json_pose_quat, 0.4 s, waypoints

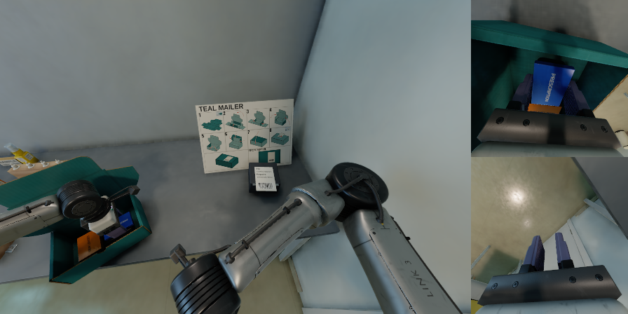R 250 40 898, 0 0 -100, 86 -50 0, 22. L 435 394 816, -1 0 -100, -80 -61 0, 54. Head 0 47. Camera 240 0 1355, 68 0 -73, 0 -100 0
{"right": {"position": [0.250, 0.040, 0.898], "rotation": [0.002, 0.867, 0.498, 0.000], "gripper": 0.022}, "left": {"position": [0.435, 0.394, 0.816], "rotation": [0.000, 0.896, -0.444, -0.004], "gripper": 0.054}, "head": [-0.001, 0.821]}

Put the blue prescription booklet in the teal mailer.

{"left": {"position": [0.435, 0.394, 0.798], "gripper": 0.067}, "head": [0.002, 0.821]}
